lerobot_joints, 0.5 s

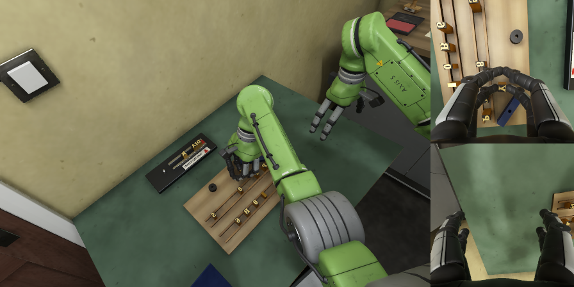R joints -2 -39 94 63 106 164 18, 421 -184 130, 0 0 -100, 0 100 0, 126, tips 18 -74 147, 18 74 147, -18 74 147, -18 -74 147. L joints -21 -6 77 26 116 130 -27, 509 112 40, -1 31 -95, 100 3 0, 0, tips 18 6 145, 18 -5 145, -18 -13 146, -18 14 146. Torso joints 731. Base. Camera 175 308 703, 56 -25 -79, -57 -81 -16
{"right_j1.pos": -2.3, "right_j2.pos": -39.0, "right_j3.pos": 94.3, "right_j4.pos": 62.6, "right_j5.pos": 106.2, "right_j6.pos": 163.5, "right_j7.pos": 18.5, "right_grip.pos": 100, "right_thumb_x.pos": 18.4, "right_thumb_y.pos": -73.8, "right_thumb_z.pos": 146.7, "right_index_x.pos": 18.4, "right_index_y.pos": 73.7, "right_index_z.pos": 146.7, "right_middle_x.pos": -18.4, "right_middle_y.pos": 73.7, "right_middle_z.pos": 146.7, "right_ring_x.pos": -18.4, "right_ring_y.pos": -73.7, "right_ring_z.pos": 146.7, "left_j1.pos": -20.8, "left_j2.pos": -6.1, "left_j3.pos": 76.9, "left_j4.pos": 26.1, "left_j5.pos": 115.6, "left_j6.pos": 130.1, "left_j7.pos": -27.3, "left_grip.pos": 0, "left_thumb_x.pos": 18.4, "left_thumb_y.pos": 6.0, "left_thumb_z.pos": 145.5, "left_index_x.pos": 18.4, "left_index_y.pos": -4.6, "left_index_z.pos": 145.5, "left_middle_x.pos": -18.4, "left_middle_y.pos": -13.5, "left_middle_z.pos": 146.2, "left_ring_x.pos": -18.4, "left_ring_y.pos": 14.1, "left_ring_z.pos": 146.1, "t1.pos": 731.2, "forward.pos": 0.0, "left.pos": 0.0, "turn_left.pos": 0.0}

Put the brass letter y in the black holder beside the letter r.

{"right_j1.pos": -2.3, "right_j2.pos": -38.8, "right_j3.pos": 94.3, "right_j4.pos": 62.5, "right_j5.pos": 106.2, "right_j6.pos": 163.5, "right_j7.pos": 18.5, "right_grip.pos": 100, "right_thumb_x.pos": 18.4, "right_thumb_y.pos": -73.8, "right_thumb_z.pos": 146.7, "right_index_x.pos": 18.4, "right_index_y.pos": 73.6, "right_index_z.pos": 146.7, "right_middle_x.pos": -18.4, "right_middle_y.pos": 73.6, "right_middle_z.pos": 146.7, "right_ring_x.pos": -18.4, "right_ring_y.pos": -73.6, "right_ring_z.pos": 146.7, "left_j1.pos": -18.3, "left_j2.pos": -1.3, "left_j3.pos": 80.7, "left_j4.pos": 21.2, "left_j5.pos": 111.8, "left_j6.pos": 135.2, "left_j7.pos": -34.0, "left_grip.pos": 0, "left_thumb_x.pos": 18.4, "left_thumb_y.pos": -4.9, "left_thumb_z.pos": 140.5, "left_index_x.pos": 18.4, "left_index_y.pos": 12.5, "left_index_z.pos": 136.5, "left_middle_x.pos": -18.4, "left_middle_y.pos": 5.3, "left_middle_z.pos": 137.6, "left_ring_x.pos": -18.4, "left_ring_y.pos": -4.5, "left_ring_z.pos": 137.6, "t1.pos": 731.2, "forward.pos": 0.0, "left.pos": -0.1, "turn_left.pos": 0.0}
